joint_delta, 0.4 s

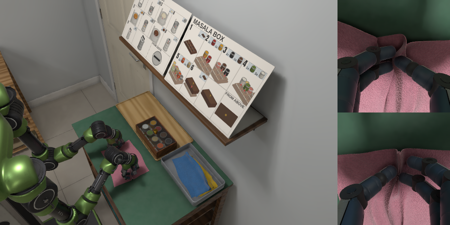R joints -21 3 122 -14 -87 -162, 488 -95 18, -1 0 -100, -100 2 1, 7, tips 0 -4 146, 12 26 147, -12 13 146. L joints -19 3 121 -11 -87 -165, 490 100 15, -2 0 -100, 100 -1 -2, 0, tips 0 9 141, 12 -6 144, -12 -7 144. Torso joints 509. Base. Camera 227 -877 1343, 37 58 -72, 84 -55 0

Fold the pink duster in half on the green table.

R500498500500500500493t500513493i500488497m500489496 L500500499500501500500t500495499i500504499m500505499 B500500500
